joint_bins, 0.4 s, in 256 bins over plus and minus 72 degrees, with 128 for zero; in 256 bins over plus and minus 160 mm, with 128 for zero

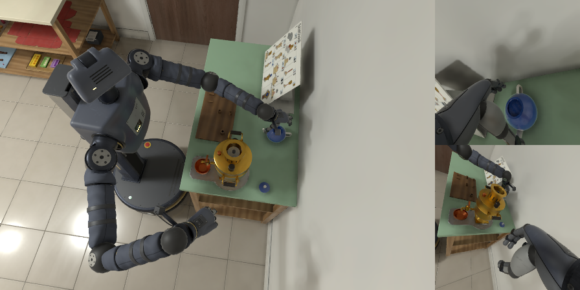R joints 66 71 -32 100 104 -92 -23, 476 -355 332, 0 0 -100, 60 80 0, 34, tips 15 22 125, 23 71 125, 7 71 126, -10 40 66, -21 39 59. L joints 64 15 -50 57 19 -83 61, 736 196 102, -1 0 -100, -84 -54 1, 96, tips 15 18 119, 21 -112 120, 4 -113 122, -13 -114 118, -28 -110 99. Torso joints 621. Base. Camera 542 -484 1313, -7 40 -92, 98 19 1

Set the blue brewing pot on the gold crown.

128 128 128 128 128 128 128 89 128 128 128 128 128 128 128 128 128 128 128 128 128 128 128 129 125 128 121 127 130 129 255 128 128 128 128 128 128 128 128 128 128 128 128 128 128 128 128 128 128 128
